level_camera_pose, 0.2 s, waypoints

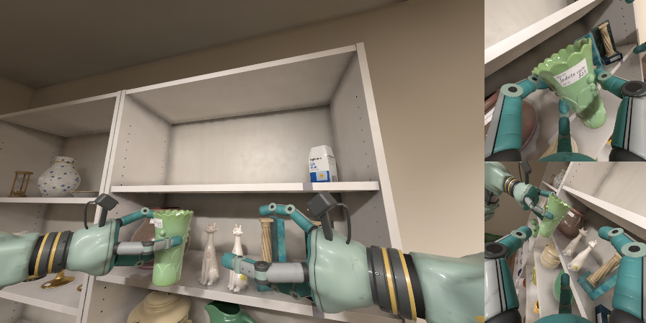R 25 85 293, -79 0 61, 61 0 79, 113, tips 0 -65 147, 56 32 147, -56 32 147. L -168 87 384, 76 1 66, 66 0 -76, 59, tips 0 55 146, 26 -19 145, -20 -14 144. Camera 227, 0 -21 98, 100 0 0
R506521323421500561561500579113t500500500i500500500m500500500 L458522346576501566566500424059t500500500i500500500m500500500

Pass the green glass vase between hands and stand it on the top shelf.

R500522327421500561561500579113t500500499 L471517341582500557557500418044t500467493i497521496m508521492
